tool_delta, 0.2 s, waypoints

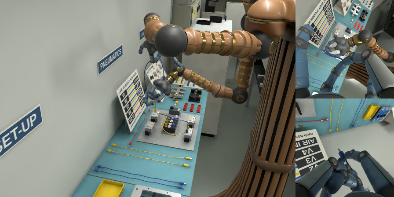R 19 773 1514, -67 62 -41, -48 -78 -39, 0, tips 0 29 137, 12 0 179, 0 -23 90, -15 1 180. L 71 476 1476, 16 81 56, 46 -56 69, 0, tips 0 6 163, 116 0 177, 0 -8 162, -127 0 172. Base. Camera 1071, 1 44 90, 100 -2 0

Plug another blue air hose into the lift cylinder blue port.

R462472470499506497500t500508482i484501490m500501512r518499489 L520540532495502500500t500481481i500500500m500528471r499500499 B500500500
